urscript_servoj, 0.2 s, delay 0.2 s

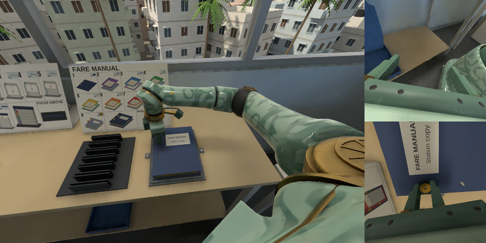R joints 78 40 -72 99 -146 116 129, 514 -197 857, 1 0 -100, -93 38 0, 22. L joints 4 38 -19 73 131 -71 88, 361 246 615, 21 -85 -48, -97 -25 2, 110. Torso joints 264. Base. Head -37 43. Camera 163 -50 1303, 58 -44 -69, -61 -80 0
servoj([1.3549, 0.6960, -1.2636, 1.7285, -2.5465, 2.0240, 2.2573]) # right
rq_move(204) # right
servoj([0.0688, 0.6564, -0.3378, 1.2739, 2.2885, -1.2400, 1.5378]) # left
rq_move(0) # left
set_torso([0.264])
set_base([0.000, 0.000, 0.0000])
set_head([-0.6514, 0.7576])

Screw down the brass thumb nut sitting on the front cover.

servoj([1.3075, 0.6845, -1.1998, 1.7283, -2.6129, 2.0805, 2.5774]) # right
rq_move(211) # right
